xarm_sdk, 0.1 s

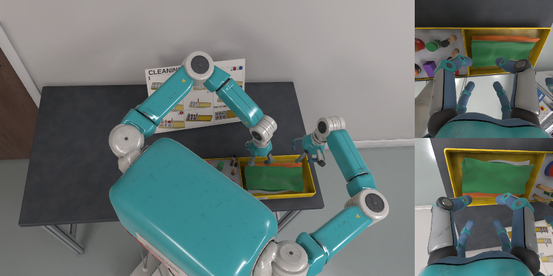R 510 -151 994, -10 10 -99, 5 99 10, 58, tips 0 -36 123, 36 0 123, 0 36 123, -36 0 123. L 395 -23 994, 9 -10 -99, 99 -4 9, 57, tips 0 36 123, 36 0 123, 0 -35 124, -35 0 124. Base. Camera -240 -145 2167, 43 24 -87, 60 -79 8
right.set_servo_cartesian([509.8, -151.3, 993.9, 174.3, -6.0, 177.8])
right.set_gripper_position(392)
right.move_thumb(0.0, -35.8, 123.0)
right.move_index(35.7, 0.0, 123.4)
right.move_middle(0.0, 35.7, 123.2)
right.move_ring(-35.7, 0.0, 123.2)
left.set_servo_cartesian([394.8, -22.6, 993.7, 174.6, 5.4, 87.0])
left.set_gripper_position(388)
left.move_thumb(0.0, 35.7, 123.3)
left.move_index(35.6, 0.0, 123.4)
left.move_middle(0.0, -35.2, 123.6)
left.move_ring(-35.1, 0.0, 123.6)
base.move(0.0, 0.0, 0.0)

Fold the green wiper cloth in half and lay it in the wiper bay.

right.set_servo_cartesian([505.5, -155.5, 1006.4, 174.3, -6.0, 177.8])
right.set_gripper_position(439)
right.move_thumb(0.0, -39.8, 123.0)
right.move_index(39.1, 0.0, 123.4)
right.move_middle(0.0, 39.1, 123.2)
right.move_ring(-39.7, 0.0, 123.2)
left.set_servo_cartesian([389.7, -17.7, 1006.3, 174.6, 5.3, 87.1])
left.set_gripper_position(431)
left.move_thumb(0.0, 39.3, 123.3)
left.move_index(38.7, 0.0, 123.4)
left.move_middle(0.0, -39.0, 123.6)
left.move_ring(-38.9, 0.0, 123.6)
